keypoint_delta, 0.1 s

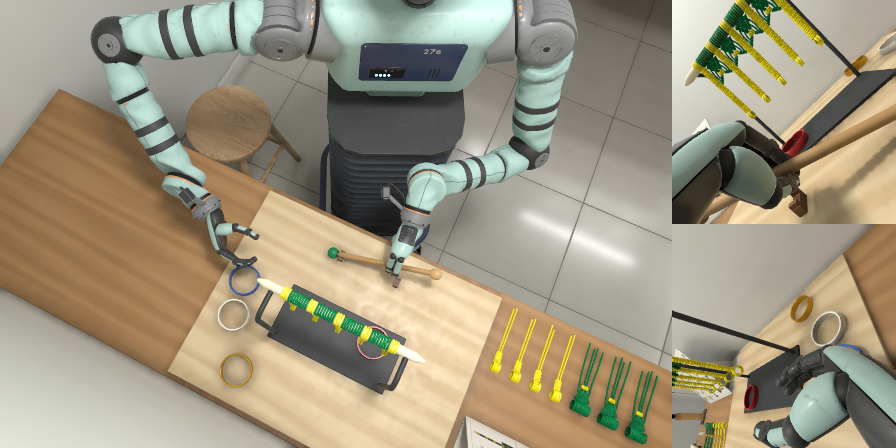R -176 961 252, 95 -10 -30, -20 57 -80, 40, tips 13 13 105, 18 66 105, 4 66 105. L 122 1041 227, -17 88 -45, 26 48 84, 0, tips 14 -37 102, 18 -44 104, 4 -44 103. Base. Camera 1895, 0 95 30, 100 0 0

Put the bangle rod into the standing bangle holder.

R500500500501498503499503496t500499500i500500500m500500500 L499499497500503504500503504t501494498i499504498m499500499 B500500500
